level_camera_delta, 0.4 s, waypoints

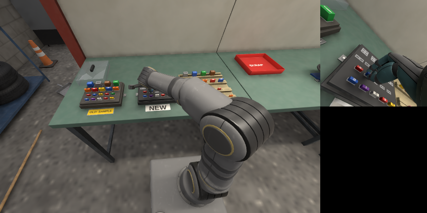R -50 450 473, -1 100 9, 5 -9 99, 0, tips 12 32 104, 21 43 106, 5 46 105. Base. Camera 505, 0 78 62, 100 0 0

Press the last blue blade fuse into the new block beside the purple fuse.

R501517498500500500499t508540473i493478487m499481488 B500500500
